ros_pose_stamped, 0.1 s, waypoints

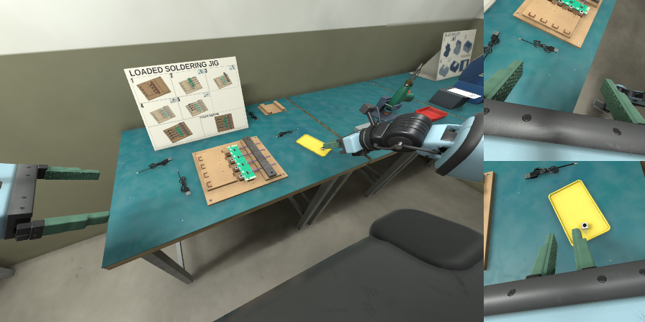R 500 -492 75, 71 6 -70, 9 -100 0, 23. L 479 165 179, 21 -74 -64, -96 -27 0, 110. Base. Head -23 46. Camera 214 -31 448, 64 -27 -72, -38 -92 0
right_pose: {position: {x: 0.5005, y: -0.4921, z: 0.0749}, orientation: {x: -0.921, y: -0.043, z: -0.388, w: 0.015}}
right_gripper: {position: 0.0228}
left_pose: {position: {x: 0.4789, y: 0.1648, z: 0.1794}, orientation: {x: 0.722, y: -0.548, z: 0.339, w: 0.254}}
left_gripper: {position: 0.1100}
base: {forward: 0.0000, left: 0.0000, turn_left: 0.000}
head: {pan: -0.394, tilt: 0.804}

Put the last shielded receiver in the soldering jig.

right_pose: {position: {x: 0.4965, y: -0.5135, z: 0.0718}, orientation: {x: -0.922, y: 0.007, z: -0.387, w: -0.006}}
left_pose: {position: {x: 0.4789, y: 0.1648, z: 0.1793}, orientation: {x: 0.717, y: -0.552, z: 0.343, w: 0.253}}
base: {forward: -0.0004, left: -0.0002, turn_left: 0.000}
